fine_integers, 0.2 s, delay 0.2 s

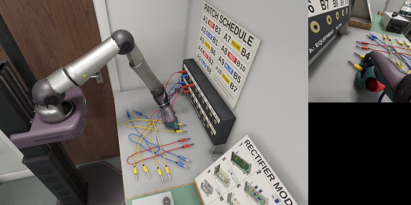R 618 11 -4, 45 -7 -89, -15 -99 0, 8, tips 17 31 106, 18 64 108, 7 43 74, -10 40 66, -22 39 59. Base. Camera 346 -642 836, 15 71 -69, 98 -22 -1
61791,1108,-361,30116,-2324,7237,806,1715,3064,10581,1775,6419,10759,653,4322,7413,-1011,3980,6556,-2169,3921,5915,0,0,0

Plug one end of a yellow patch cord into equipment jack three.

61765,1116,-427,30111,-2319,7246,160,1716,3464,10681,1778,5883,10759,651,4319,7419,-1014,3991,6527,-2099,3911,5827,6,1,-1
